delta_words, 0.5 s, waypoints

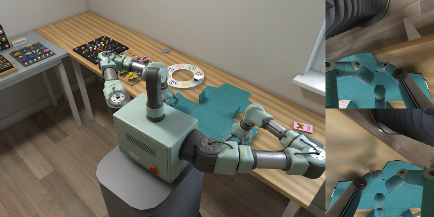R 310 1004 877, -23 96 18, -75 -29 60, 10, tips 0 0 147, 17 10 108, -17 9 108. L 11 1003 1113, 22 96 -18, -75 28 60, 10, tips 0 0 146, 16 -10 108, -16 -9 108. Base. Camera 1032, -2 66 75, 100 3 0

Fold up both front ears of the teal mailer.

R left 4 down 1 tipaway 0 open 1i500500501m500500500 L right 1 down 1 near 3 tipaway 0 open 1t500500500i500500501m500500500 B500500500
